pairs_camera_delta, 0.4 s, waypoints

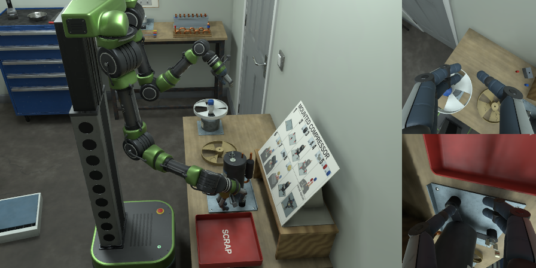R 135 288 1563, 20 61 77, -93 37 -6, 49, tips 0 -34 145, 12 33 147, -12 32 146. L 137 -261 1891, 45 53 72, 52 50 -69, 29, tips 0 23 146, 12 -22 146, -12 -22 147. Base. Camera 2017, 1 -81 -59

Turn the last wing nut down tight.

R: position x=-6 y=-15 z=+21 rotation rx=+0.1 ry=-0.2 rz=+0.0 grip=-3 thumb thumb_x=+0 thumb_y=+3 thumb_z=+0 index index_x=+0 index_y=+0 index_z=+0 middle middle_x=+0 middle_y=+0 middle_z=+0 | L: position x=+0 y=+0 z=+0 rotation rx=-0.1 ry=+0.0 rz=+0.0 grip=+1 thumb thumb_x=+0 thumb_y=+0 thumb_z=+0 index index_x=+0 index_y=-1 index_z=+0 middle middle_x=+0 middle_y=+0 middle_z=+0 | base forward=+0 left=+0 turn_left=+0.0
